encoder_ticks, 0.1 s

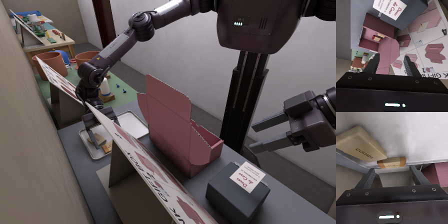R joints 70 35 -102 31 -39 55 33, 647 -286 36, 23 71 -67, -95 31 0, 86. L joints 64 54 -54 88 -74 17 44, 561 169 237, 14 -68 -72, 98 21 -1, 60. Torso joints 763. Base. Camera 900 181 510, -65 -49 -59, -59 81 -2
2839,2445,887,2402,1610,2674,2421,86,2775,2657,1439,3049,1203,2240,2549,60,763,0,0,2048

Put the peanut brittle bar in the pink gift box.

2827,2419,878,2370,1625,2680,2426,60,2774,2658,1440,3050,1203,2240,2550,60,763,0,0,2048
